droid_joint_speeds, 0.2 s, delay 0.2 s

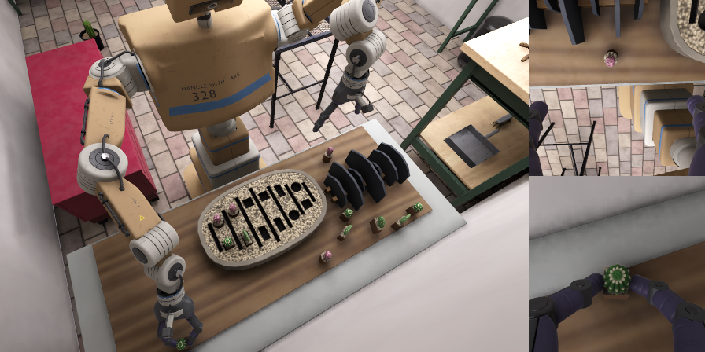R joints 99 22 -123 48 -45 -8 -126, 684 -389 55, 61 -24 -75, -37 -93 -1, 21, tips 0 -19 146, 0 18 146. L joints 148 26 -125 103 -74 46 -112, 368 252 237, 0 0 -100, 0 -100 0, 126, tips 0 75 146, 0 -74 147. Torso joints 459. Base. Camera 725 -198 872, -40 23 -89, 46 89 3

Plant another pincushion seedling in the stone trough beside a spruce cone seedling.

[0.46, 0.21, 0.21, 1.06, -0.53, -0.34, 0.44, 0.96, 0.000, 0.000, 0.000, 0.000, 0.000, 0.000, 0.00, 0.00, 0.00, 0.00, 0.00, 0.00, 0.00, 0.00, 0.000, 0.000, 0.000, 0.000, 0.000, 0.000, 0.000, 0.000, 0.000, 0.00]
